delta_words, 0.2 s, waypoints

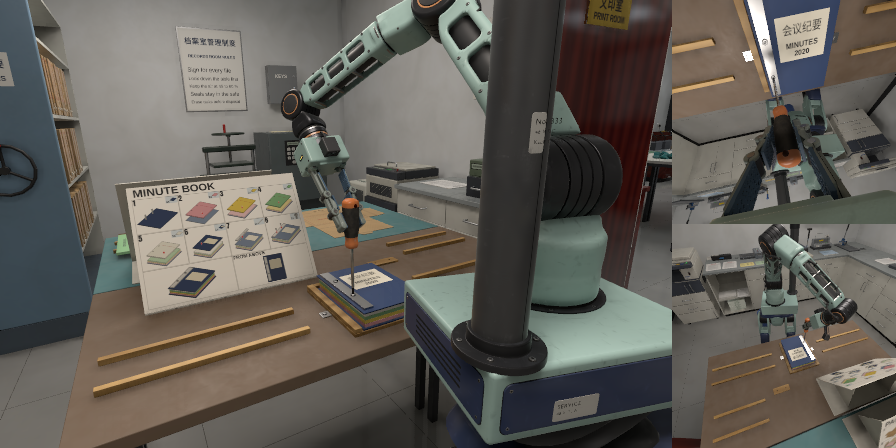R 19 195 742, 35 78 -52, 84 -2 54, 31. Base. Camera 411, -1 27 96, 100 3 0

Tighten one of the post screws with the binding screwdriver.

R right 2 down 2 away 1 tipaway 1 cw 9 close 31 B500500500
